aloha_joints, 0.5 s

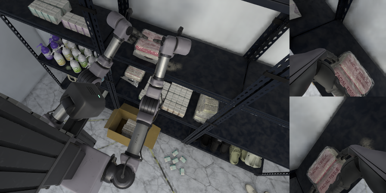R joints 93 -4 44 25 -106 102, 735 -109 1386, 22 89 -40, 41 -46 -79, 96, tips 15 -12 123, 25 98 126, 5 104 125, -11 40 66, -27 37 59. L joints 101 -17 27 9 -97 108, 738 11 1381, 29 -78 -56, -36 -63 69, 96, tips 15 12 123, 25 -101 126, 5 -106 126, -11 -40 66, -27 -38 59. Torso joints 562. Base. Camera 61 -283 2152, 40 14 -91, 41 -91 3
[1.756, -0.295, 0.480, 0.155, -1.700, 1.879, 1.00, 0.015, 0.012, 0.123, 0.025, -0.101, 0.126, 0.005, -0.106, 0.126, -0.011, -0.040, 0.066, -0.027, -0.038, 0.059, 1.621, -0.074, 0.772, 0.437, -1.848, 1.777, 1.00, 0.015, -0.012, 0.123, 0.025, 0.098, 0.126, 0.005, 0.104, 0.125, -0.011, 0.040, 0.066, -0.027, 0.037, 0.059, 0.562, 0.000, 0.000, 0.000]

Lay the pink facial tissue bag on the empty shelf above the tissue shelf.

[1.718, -0.270, 0.568, 0.170, -1.750, 1.860, 0.99, 0.015, 0.012, 0.123, 0.024, -0.092, 0.127, 0.005, -0.104, 0.126, -0.011, -0.040, 0.066, -0.027, -0.038, 0.059, 1.620, -0.044, 0.778, 0.470, -1.860, 1.761, 1.00, 0.015, -0.012, 0.123, 0.024, 0.092, 0.127, 0.005, 0.106, 0.126, -0.011, 0.040, 0.067, -0.027, 0.038, 0.059, 0.562, 0.000, 0.000, 0.000]
